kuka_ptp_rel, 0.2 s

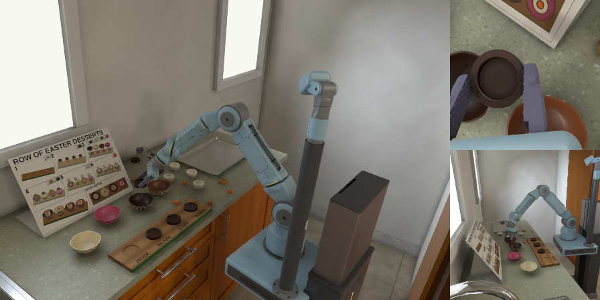R joints -9 37 4 98 64 30 71, 663 217 88, 44 55 -71, 78 -62 0, 54. Torso joints 511. Base. Camera -422 1034 884, 56 -71 -43, -76 -64 7

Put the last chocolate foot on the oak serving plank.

PTP_REL {A1 -1.17, A2 -1.80, A3 2.92, A4 4.09, A5 1.29, A6 -0.94, A7 -4.00}
GRIP(52.8)
